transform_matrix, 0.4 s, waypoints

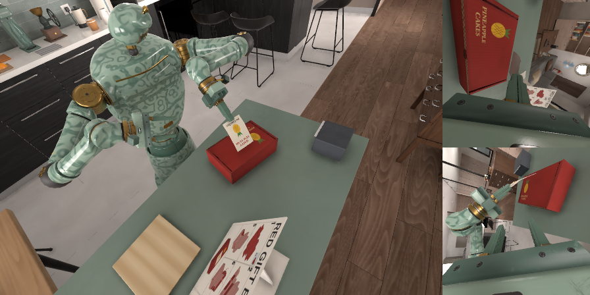R 485 -102 217, 30 89 -36, 40 -46 -79, 50. L 598 70 198, 76 -7 -64, 64 -7 77, 0. Base. Camera 1008 -286 674, -53 38 -76, 69 71 -12
right matrix: 0.865 0.405 0.296 0.485 -0.090 -0.456 0.885 -0.102 0.494 -0.792 -0.358 0.217; gripper: 0.050
left matrix: 0.103 0.636 0.765 0.598 0.995 -0.074 -0.072 0.070 0.011 0.768 -0.640 0.198; gripper: 0.000
base: 0.000 0.000 0.000

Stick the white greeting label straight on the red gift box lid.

right matrix: 0.865 0.405 0.296 0.485 -0.090 -0.457 0.885 -0.102 0.494 -0.792 -0.359 0.217
left matrix: 0.103 0.637 0.764 0.611 0.995 -0.074 -0.073 0.067 0.010 0.768 -0.641 0.156
